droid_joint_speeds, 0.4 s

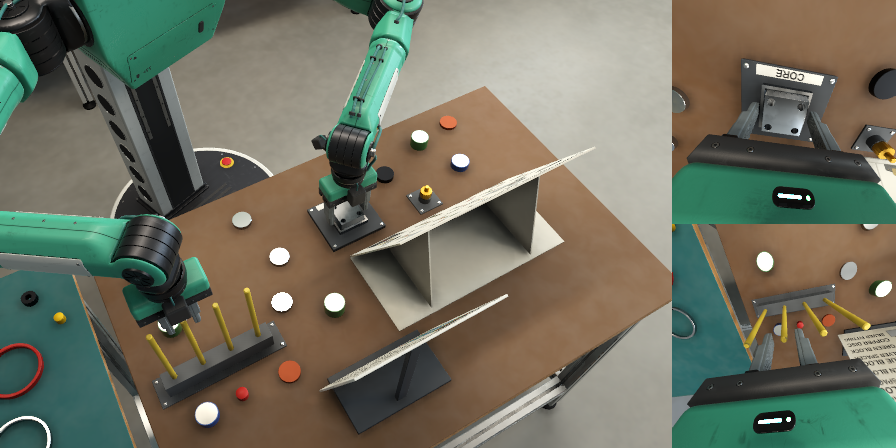R joints 91 58 -84 90 -90 97 -128, 623 -406 223, 0 -1 -100, 35 94 -1, 32. L joints 75 19 -89 87 76 -85 48, 599 27 33, 0 0 -100, 34 94 0, 72. Torso joints 605. Camera 1061 -548 1080, -36 42 -83, 76 65 0

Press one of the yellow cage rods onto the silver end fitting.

[-0.01, 0.00, 0.00, -0.01, -0.01, -0.01, 0.00, 0.71, 0.00, 0.00, 0.00, 0.00, 0.00, 0.00, 0.00, 0.34, 0.000]
